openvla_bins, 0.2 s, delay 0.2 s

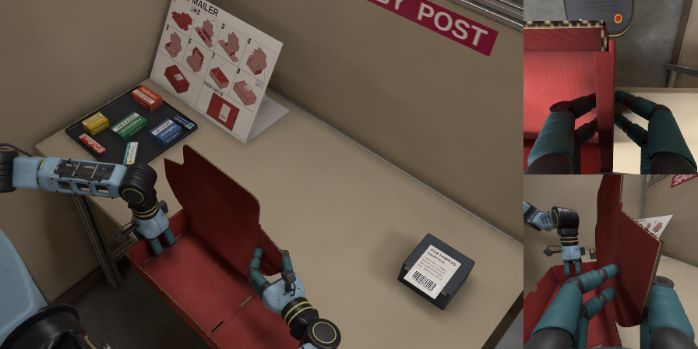R -8 172 1143, -52 -63 58, 85 -39 35, 0, tips 19 3 126, 19 15 130, -19 12 131, -19 0 129. L -248 170 1309, 4 68 73, -71 -49 50, 3, tips 19 10 126, 19 -9 127, -19 -9 127, -19 10 127. Base. Camera 1919, 0 -65 -76

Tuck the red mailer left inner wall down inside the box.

128 128 128 128 128 128 0 128 128 128 128 128 128 128 128 128 128 128 128 129 130 130 139 118 136 0 128 128 128 128 128 128 128 128 128 128 128 128 128 128 128
